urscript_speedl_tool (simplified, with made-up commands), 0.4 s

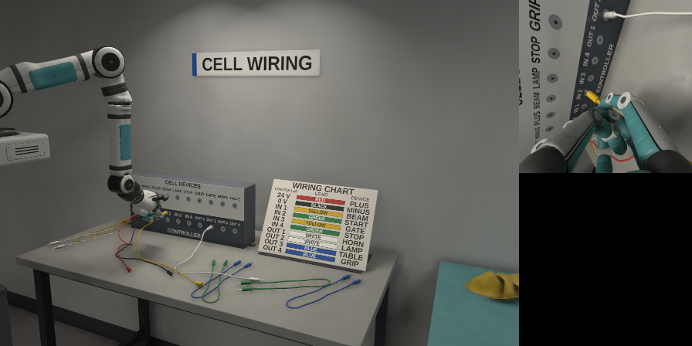R -389 505 1611, 35 66 66, -77 61 -20, 16, tips 0 29 98, 4 -5 142, -7 -11 122, -6 2 142, -26 -8 109. Base. Camera 643, 0 20 98, 100 -1 0

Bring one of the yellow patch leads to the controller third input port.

speedl(in_tool([-0.016, 0.040, 0.187, -0.14, 0.02, -0.06]), a=5)
rq_move(229)
set_thumb([0.000, 0.000, 0.000])
set_index([0.000, 0.000, 0.000])
set_middle([0.000, 0.000, 0.000])
set_ring([0.000, 0.000, 0.000])
set_little([0.000, 0.000, 0.000])
set_base([0.000, 0.000, 0.000])
